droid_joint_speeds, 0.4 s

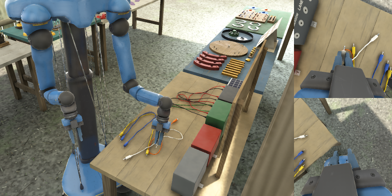R joints -8 -18 136 -3 -94 7, 391 -183 143, 40 0 -91, 0 -100 0, 30. L joints 9 12 94 20 -93 -56, 559 215 87, 26 -30 -92, -77 -64 0, 12. Torso joints 773. Base. Camera 1381 -375 1079, -70 43 -57, 50 86 4

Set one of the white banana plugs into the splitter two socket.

[0.00, 0.00, 0.00, 0.00, 0.00, 0.00, 0.68, 0.16, -0.06, 0.08, -0.36, 0.27, 1.12, 1.00, 0.000, 0.000, 0.000, 0.000]
